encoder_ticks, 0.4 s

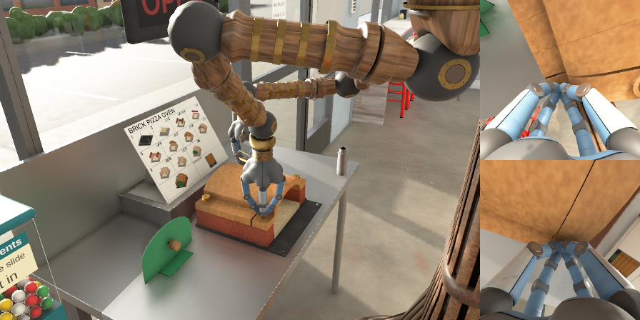R joints 35 59 -83 87 59 -93 70, 719 -137 130, 1 2 -100, 94 -35 0, 3, tips 0 -16 182, 9 -7 177, 8 7 177, -5 0 177. L joints 30 103 -133 123 76 -48 -150, 502 136 133, 1 0 -100, 45 -89 0, 2, tips 0 10 180, 11 -1 180, 0 -11 180, -11 0 180. Torso joints 452. Base. Camera 37 1026 787, 47 -77 -43, -86 -50 -4
2449,2721,1098,3039,2721,989,2841,3,0,-16,182,9,-7,177,8,7,177,-5,0,177,2387,3217,538,3446,2913,1507,344,2,0,10,180,11,-1,180,0,-11,180,-11,0,180,452,0,0,2048

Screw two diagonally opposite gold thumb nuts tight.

2444,2711,1088,3015,2710,1004,2836,0,0,-3,176,1,0,175,0,0,174,1,0,174,2413,3200,572,3449,2922,1467,617,4,0,12,179,12,0,179,0,-12,179,-12,0,179,449,0,0,2048
